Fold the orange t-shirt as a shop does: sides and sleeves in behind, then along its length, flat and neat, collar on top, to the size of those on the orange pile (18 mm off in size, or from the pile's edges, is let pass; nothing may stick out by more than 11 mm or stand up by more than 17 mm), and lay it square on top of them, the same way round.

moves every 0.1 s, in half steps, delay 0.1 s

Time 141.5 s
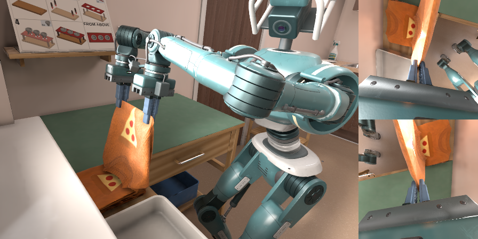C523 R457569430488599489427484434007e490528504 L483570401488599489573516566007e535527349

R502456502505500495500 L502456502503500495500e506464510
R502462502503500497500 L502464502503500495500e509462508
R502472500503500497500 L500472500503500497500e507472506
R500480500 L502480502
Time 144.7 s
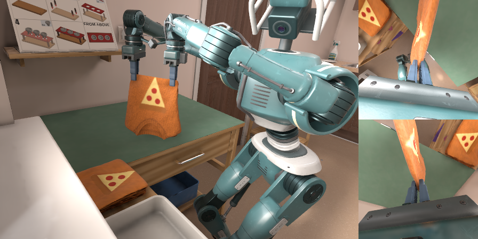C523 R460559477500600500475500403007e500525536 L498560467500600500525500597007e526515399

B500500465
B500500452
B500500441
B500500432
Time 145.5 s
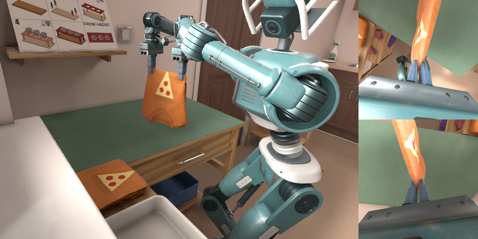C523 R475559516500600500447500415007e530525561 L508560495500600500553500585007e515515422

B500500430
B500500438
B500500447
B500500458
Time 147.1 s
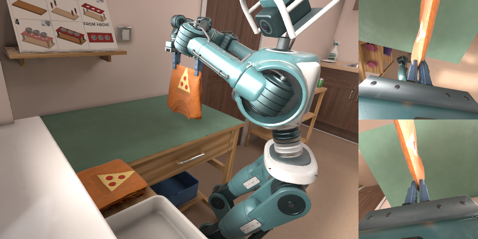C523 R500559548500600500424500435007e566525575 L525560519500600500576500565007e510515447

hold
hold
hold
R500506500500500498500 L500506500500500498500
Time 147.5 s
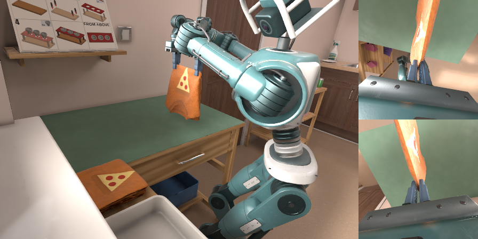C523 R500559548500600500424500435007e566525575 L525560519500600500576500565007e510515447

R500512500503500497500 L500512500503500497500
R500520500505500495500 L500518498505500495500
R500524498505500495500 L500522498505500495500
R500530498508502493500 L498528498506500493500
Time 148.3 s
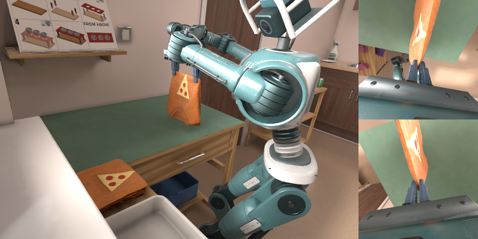C523 R500568548509599507425511435007e562527573 L525568518508599507575489565007e504522442

R495520495508500493500e484486486 L495522493508500491500
R488518489508500493500 L488518487506500493500
R481516484505500495500 L481516484506500493500
R474516478505500495500 L472516478505500495500
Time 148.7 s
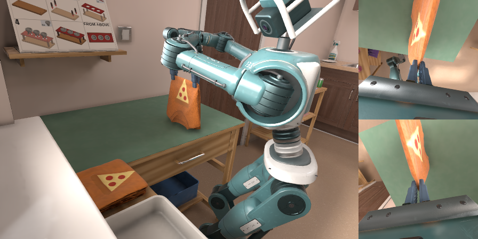C523 R498573546514598513426519436007e558525570 L524573517514598512574481564007e499527437

R469514475505500495500 L469514475505500495500
R467514472505500495500 L467514472503500495500
R467516472503500495500 L467514474503500495500
R471520475503500497500 L471518475503500495500e483512464
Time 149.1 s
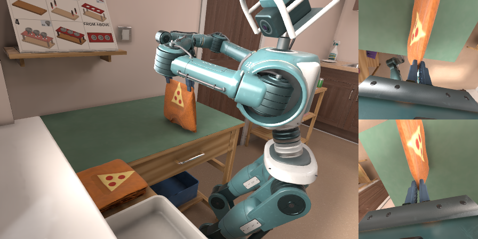C523 R492576541518597516427524436007e550526564 L518577512518597516573476564007e494531430

R472524476503500497500 L472522478503500497500
R474528478 L474528478503500497500
R474532478502500498500 L474532478
R474534478502500498500 L472534478502500498500
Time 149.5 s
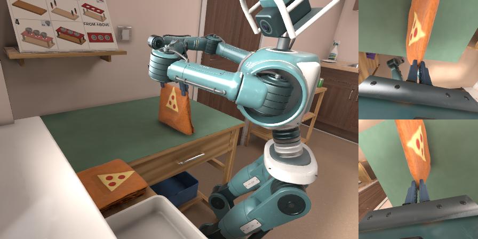C523 R486581536520596517427527437007e543528557 L512581507521596518573473563007e491534423

R474536476503500497500 L472536478502500498500
R474538478 L474538478503500497500
R476540478502500498500 L476538478
R478538481502500498500e477514466 L476538480
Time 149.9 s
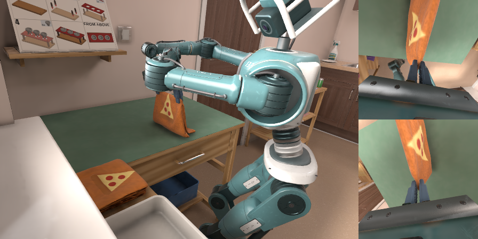C523 R480588531522596519428529437007e537532551 L506589502522595520572470563007e489539417

R478538481502500498500 L478538481500500498500
R479536481 L479538483
R479538481 L479538483
R481538484 L479536483
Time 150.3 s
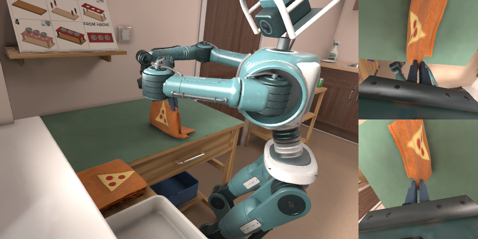C523 R476597527523595520428531437007e532536544 L501597498523595520572469563007e488545412

R481540484 L481538484e498512481
R481538484 L481538484
R483538484 L481538484
R483538486 L483540486
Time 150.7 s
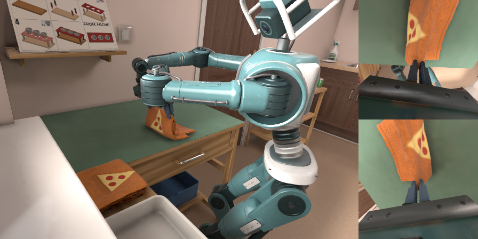C523 R472605524523595520428531437007e529542537 L497605494523595520572469563007e487548409

R484540486 L484540486
R486536489 L486534489
R490530490 L490530490
R491522492 L491522494
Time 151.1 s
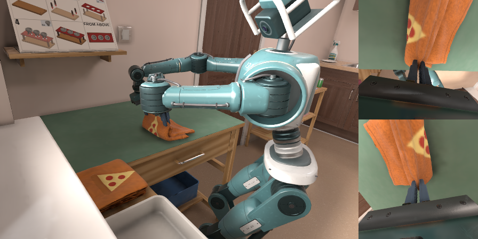C523 R468613521523595520428531437007e526548531 L494614491523595520572469563007e488552406

R495514495 L495516495
R496508499 L498508498
hold
R500500500
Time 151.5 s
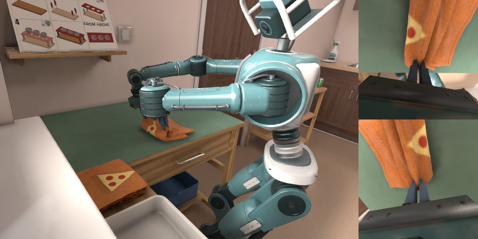C523 R467616520523595520428531437007e525550527 L492617490523595520572469563007e488554406

hold
hold
hold
R500500500500502500533 L500498500502502500533
hold
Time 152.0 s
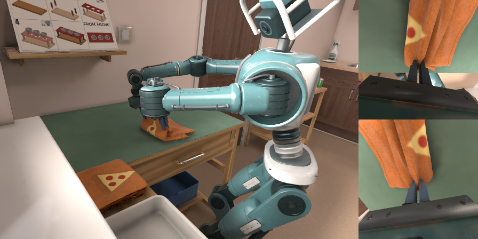C523 R467616520523595520428531437008e525550527 L492617490523595520572469563007e488554406

hold
R500498498 L498500500
R497492497 L495492497
R493482494498500502500e501482496 L491482494498500502500
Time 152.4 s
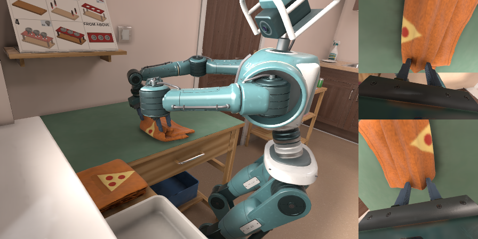C523 R467616520523595520428531438040e525550527 L492617490523595520572469562040e488554405

R490470492495500505500 L490470492495500505500
R488460491494500507500 L490460492494500507500
R489450494492500509500 L490450492492500509500
R491442494492500510500 L491442494490500510500
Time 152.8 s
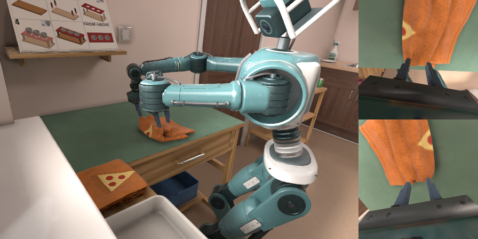C523 R464609518520597517427526437040e525546527 L490610489520597517573474563040e487550405

R498438498486500516500 L498440498486500516500
R506442499484500519500 L506440501484500519500e504444529
R511448504484500517500 L512448503484500519500e506446528
R511458504486500516500 L514458503486500516500e508456530
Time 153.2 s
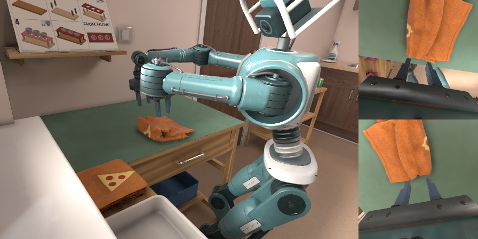C523 R465597517508599507425511435040e529539538 L490597488508599507575489565040e487540409

R510468502489500512500 L512472503489500512500
R510478502492500507500 L510478502494500509500
R505488503495500503500 L506488501497500505500
hold
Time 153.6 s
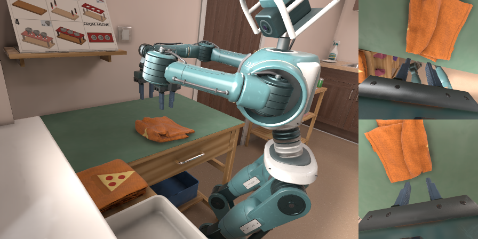C523 R467591518500600500424500435040e534536548 L492591489500600501576499565040e489533413

hold
hold
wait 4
B500500494
B500500482
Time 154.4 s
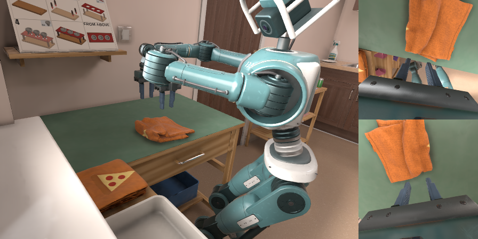C523 R467590518500600500424500435040e535535549 L492591489500600500576500565040e489533414

R502500500 B500500466
B500500453
B500500442
B500500433
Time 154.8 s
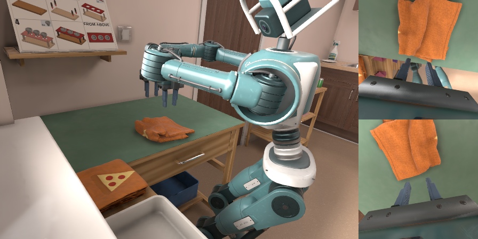C523 R474590529500600500419500441040e544535554 L496591497500600500581500558040e486533423

B500500427
R500500500 B500500424
B500500425
B500500428
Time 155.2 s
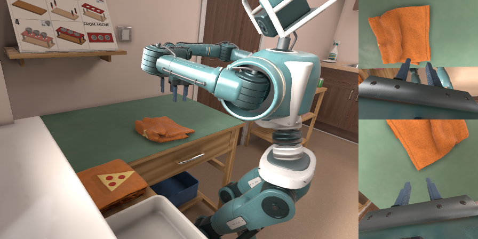C523 R493590552500600500409500460040e567535562 L508591517500600500592500540040e483533446

B500500435
B500500444
B500500455
B500500468
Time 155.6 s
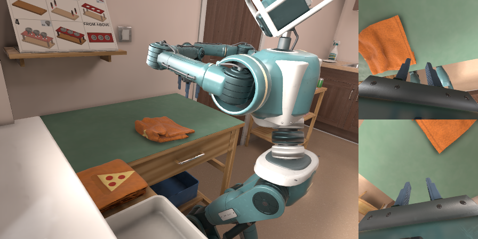C523 R515590570500600500402500478040e589535565 L523591532500600500598500521040e485533468

B500500483
hold
hold
hold
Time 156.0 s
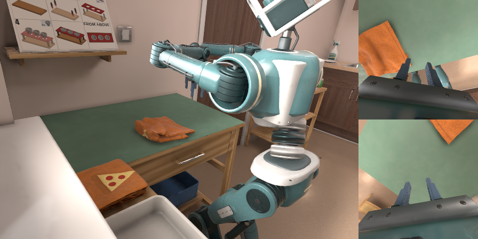C523 R523590575500600500401500484040e597535565 L529591536500600500599500515040e486533475

hold
hold
R503500497500502500500 L493500494500502500500
R506500493 L486500487500506500500
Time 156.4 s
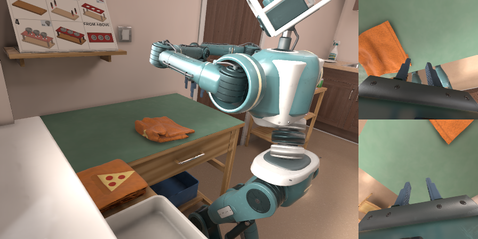C523 R522590575500600500401500484040e596535565 L528591536500600500599500515040e486533474

R509500488500504500500 L480500477500510500500
R510502484500506500500 L474500470500514500500
R513502478500508500500 L465500464500518500500
R514504474500510500500 L458500458498522500500
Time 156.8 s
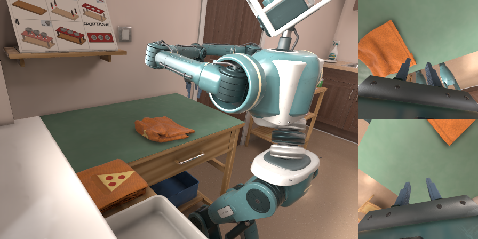C523 R524591572500600500401500488040e598535566 L523591531500600501600500507040e482533470

R515506470500510500500 L457500454498522500500
R515508470500510500500 L457502454500522500500
R513508468500510500500 L457502454500522500500e471500447
R513508468500510500500 L457500454498522500500e473498445
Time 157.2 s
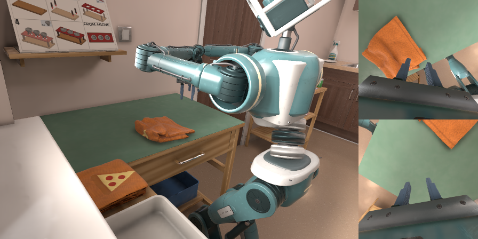C523 R527592565500600500400500495040e602536568 L514591521500600501600500490040e475534459

R513510466500510500500 L455500453498522500500e475498444
R513510466500510500500 L455500453500522502500
R512510464500510498500 L457500454500522502500
R512512464498512498500 L457500454498522500500
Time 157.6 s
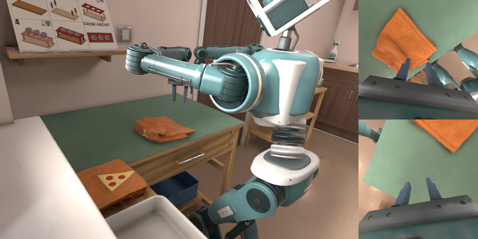C523 R530594558500600500400500503040e604536568 L505591512500600501597500474040e469534447

R508512461498520500500 L457500454498522500500
R505514458500530500500e498494498 L457500454498522500500
R502514453500534500500e489496496 L457500454500522500500e491500439
R496516450500534500500e483502494 L457500454500522500500e493500439
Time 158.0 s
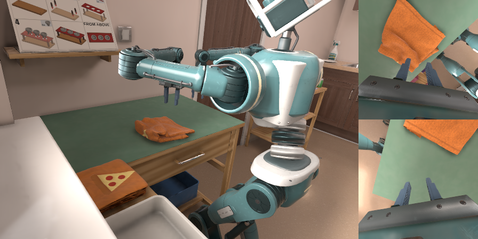C523 R532597550500600500402500520040e604536568 L496592502500600500591500459040e466536435

R491518445500534500500 L456498456500522500500
R488522442500536500500 L457502454498522500500
R483522437500536500500 L457500454498522500500
R479524434500534500500 L457500454498522500500
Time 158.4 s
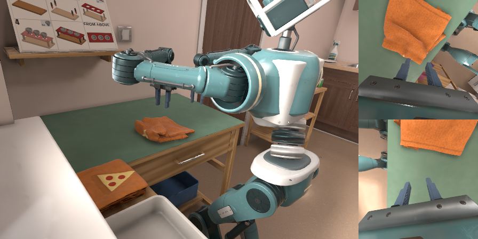C523 R530601538500600501410500544040e599537567 L487591492500600500583500444040e465536422

R478524432498534500500 L457500454500522500500
R476524431498534500500 L459500454500522500500
R479522438500530500500e453508471 L464500459500518500500
R480520449500526500500e464502476 L468500467500516500500
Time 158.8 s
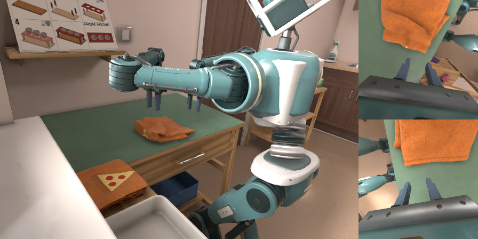C523 R525606523500600500424500564040e589540562 L478591482500600500573500432040e466538410

R484514460500520500500 L476500477500512502500e506500473
R490510471500514500500 L483500484498508502500
R495504485 L491498492
R499504496
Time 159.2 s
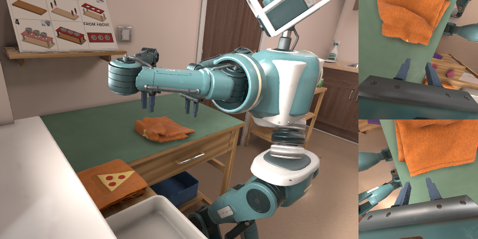C523 R522609516500600500433500574040e583540557 L473591478500600500568500426040e467538403

hold
hold
R500508502
R500516502
R500528502
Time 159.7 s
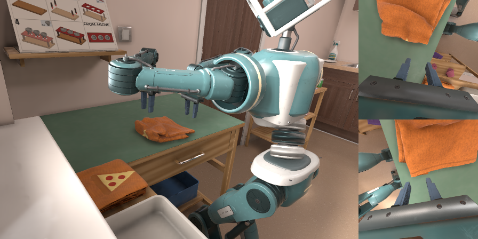C523 R522610516500600500433500574040e582541557 L473591477500600499568500426040e467538403

R500534500
R500538500
R498538500
R498538500
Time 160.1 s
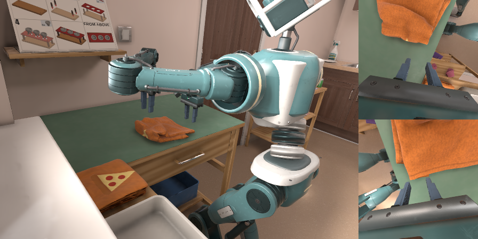C523 R522616516500600500433500574040e582545557 L473591478500600499568500426040e467538403

R500536502
R500530500
R500522500
R500512500
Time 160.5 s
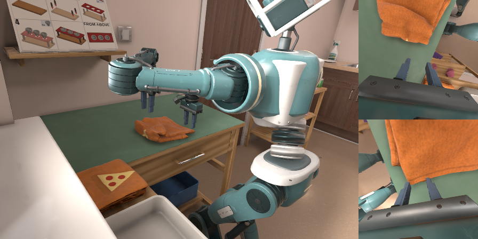C523 R521624516500600500433500574040e581549556 L473591478500600499568500426040e467538403

hold
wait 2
R500502502
R500504502
R500506500
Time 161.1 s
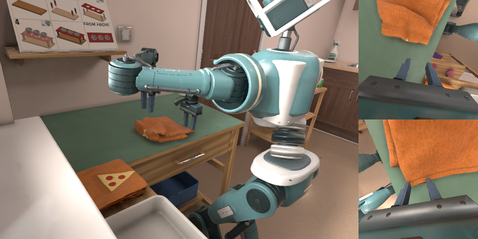C523 R521625516500600500433500574040e581550556 L473591478500600499568500426040e467538403

R500506500
R500506500
R500506500
R500506500
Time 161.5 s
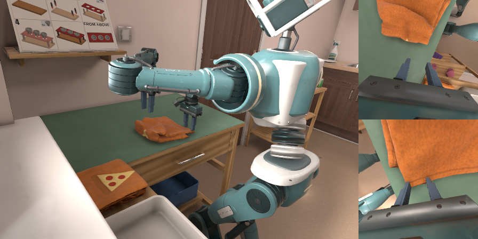C523 R521627516500600500433500574040e581551556 L473591478500600499568500426040e467538403

R500506500
R500508500
R500508498
R500506498
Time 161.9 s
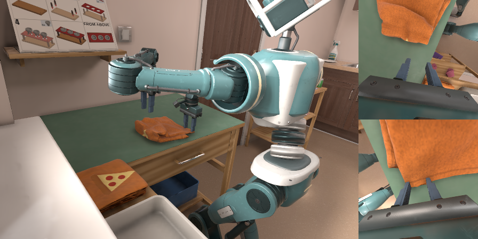C523 R521628516500600500433500574040e581552555 L473591478500600499568500426040e467538403

R500506500
hold
hold
hold
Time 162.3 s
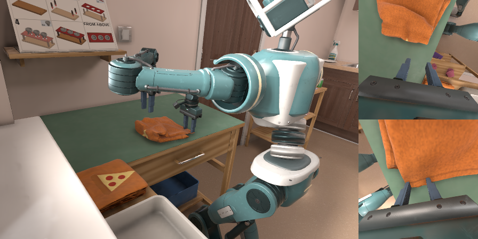C523 R521629516500600500433500574040e581552555 L473591478500600499568500426040e467538403

hold
R500504500
hold
R500504500
R500504500
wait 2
R500506500500500500490
R500506500500500500490
hold
R502506498498500500497
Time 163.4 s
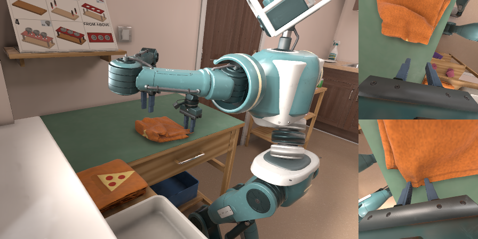C523 R521629516499600500433499574031e581552555 L473591478500600499568500426040e467538403

hold
hold
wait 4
R502506500500500498490
R502506500500500498490
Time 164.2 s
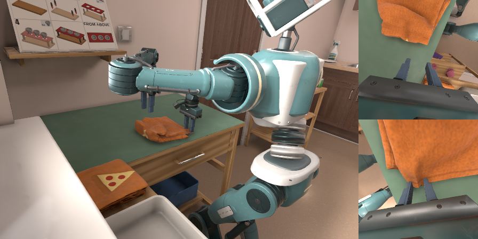C523 R521629516499600500433499574028e581553555 L473591477500600499568500426040e467538403

R502506498500500498490
hold
hold
R502506500498500500500
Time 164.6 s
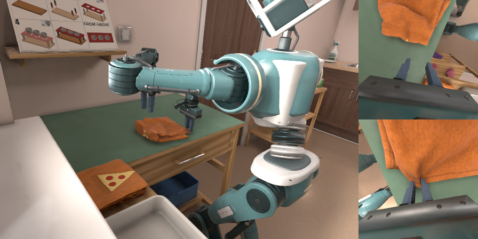C523 R521629516500600501433499574016e581552555 L473591477500600499568500426040e467538403

hold
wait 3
R502506500500500500492
R502506500500500500492
R502506500500500498492
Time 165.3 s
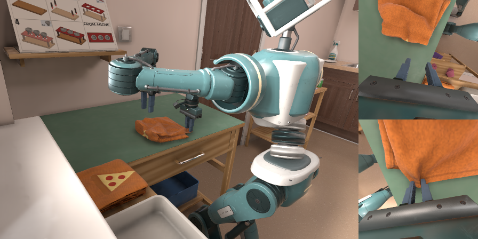C523 R521629516499600500433499574016e581553555 L473591477500600499568500426040e467538403

hold
hold
R502506500500500500493
R500506500
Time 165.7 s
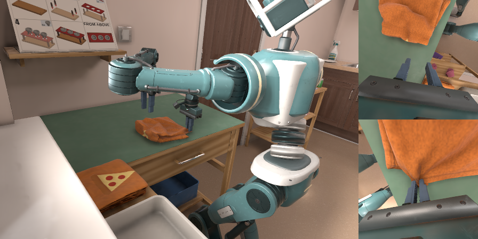C523 R521629516500600500433500574008e581553555 L473591477500600499568500426040e467538403

hold
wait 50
R505496503
R510490508
R517480514
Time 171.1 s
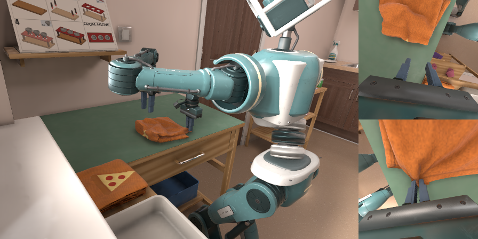C523 R522629516500600500433500574007e581552556 L473591477500600499568500426040e467538403

R521470517 L500500500
R523466517
R523464517
R525464518500498498500
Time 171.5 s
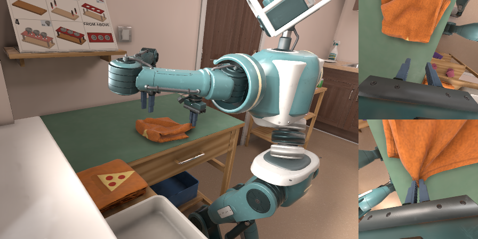C523 R526623520499600500433500574007e586549559 L473591478500600499568500426040e467538403

R522466519
R519474514
R514480509
R507488506
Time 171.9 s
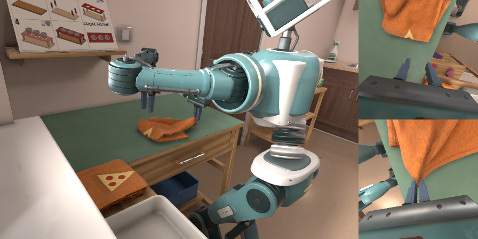C523 R531616523500600500432500573007e591545563 L473591478500600499568500426040e467538403

hold
hold
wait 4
R503500503
R510498508
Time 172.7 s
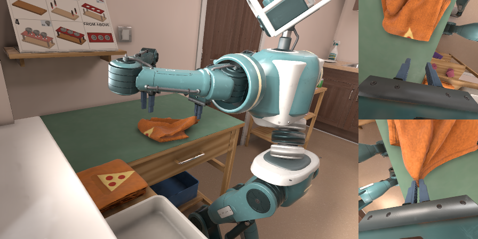C523 R531615523500600500432500573007e592544563 L473591478500600499568500426040e467538403

R517494514
R522492519
R528490522e532488515
R531488527e537484516
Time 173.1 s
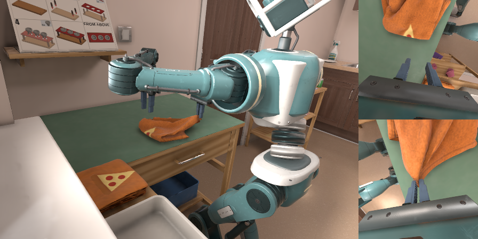C523 R535614526500600500432500573007e596543565 L473591478500600499568500426040e467538403

R534486530e541484517
R534488530498502498500
R534486530
R535488528
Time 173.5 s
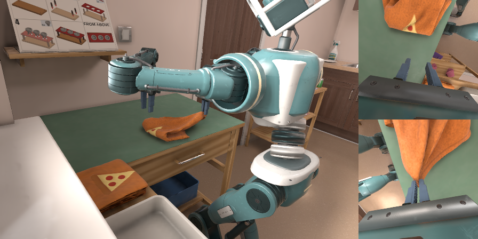C523 R542611532500600500433500574007e604540569 L473591478500600500568500426040e467538403

R534484530
R534484530
R534486530
R533484529
